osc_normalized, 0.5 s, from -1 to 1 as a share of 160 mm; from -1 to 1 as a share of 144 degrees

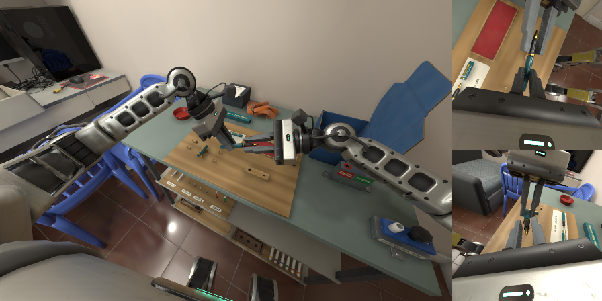R 429 33 126, 0 94 -35, 91 14 39, 20. L 430 85 115, 0 -57 -82, -100 0 0, 12. Base. Head 14 47. Camera 117 20 431, 66 17 -73, 25 -97 0

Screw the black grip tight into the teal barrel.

[0.000, 0.000, 0.000, 0.000, -0.002, 0.000, 1.00, 0.000, 0.000, 0.000, 0.000, 0.000, 0.000, 1.00, 0.000, 0.000, 0.000, 0.000, 0.000]
